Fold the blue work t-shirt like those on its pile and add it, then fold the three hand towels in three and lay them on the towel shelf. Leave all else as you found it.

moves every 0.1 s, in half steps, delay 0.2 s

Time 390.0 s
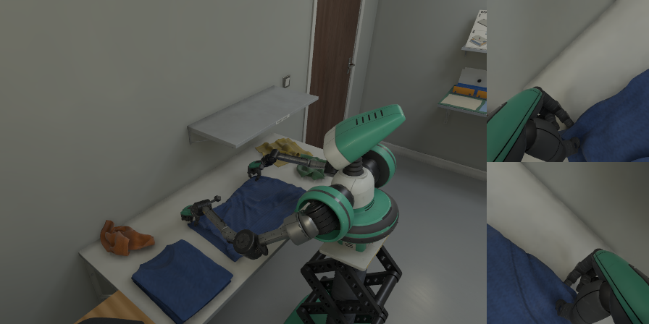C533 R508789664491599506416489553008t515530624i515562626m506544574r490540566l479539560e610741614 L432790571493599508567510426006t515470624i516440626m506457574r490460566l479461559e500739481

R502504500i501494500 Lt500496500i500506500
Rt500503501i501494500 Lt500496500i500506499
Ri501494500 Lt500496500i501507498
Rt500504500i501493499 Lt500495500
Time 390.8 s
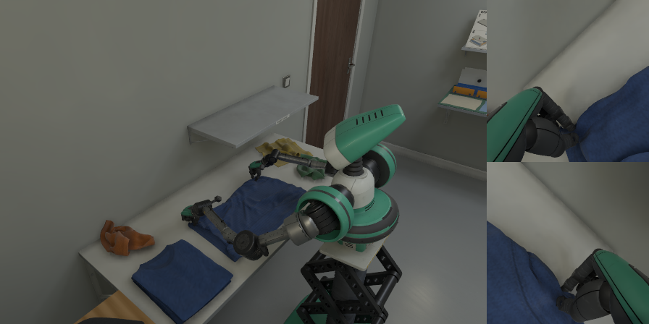C533 R508789663491599506416489553000t515534625i517551626m506544574r490540566l479539560e611742614 L432790570493599508567511426000t514463625i516448626m506457574r490460566l479461559e501739480

Rt502522492i504479491m500500497r500500497l500500497 Lt503475490m500500497l500500497
Rt502526490i505475488m500500497l501500497 Lm500500497r500500497
R500504500t502527490i505475488m500500497r500500497l501501497 L500504498m500500497r500500497l501499498
R502490500505500506500m500500497r500500497 L502490496502500502500m500500497r500500497l501499498
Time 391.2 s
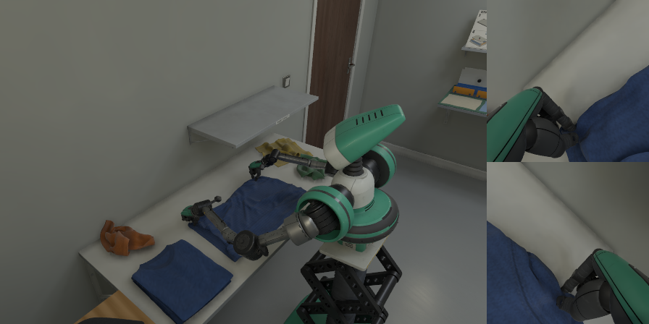C533 R508789663491599506416489553000t515535625i517551625m506544572r490540564l479539558e611742614 L432790570493599508567511426000t515463625i517449625m506457571r490460563l479460557e501739480

R508474495507500513500m500500497l500500498 L501472494507500505500m500500497r500500497l500499498
R515452491512500519500m500500497r500500497l500500498 L507450489511500511500m500500497l500500498
R523438486514500523500m500500497l500500498 L513434483513500513500m500500497r500499497l500500498
R528428481516500525500m500500497r500501497l500501498 L520430474513500511500m500500497l500499498
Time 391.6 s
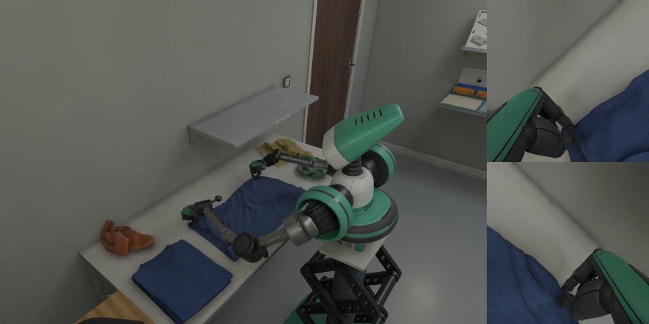C533 R509786663485599509417483553000t515536625i517551626m506544569r490540561l479539555e615743615 L432786570490599511567514427000t514463625i517449625m506457567r491460559l479459554e500739477

R536428477514498523500m500500497l500501498 L521430468511500509500m500499498
R542428474512498521500m500500497e577500507 L529436461509500507500r499499499l500499499
R548432472510500517500m500501498r500501499l500501499e575494507 L532442457507500505500m500499499
R546442474509500513500m500501498l500501499 L534452457504500504500r499499499l500500499
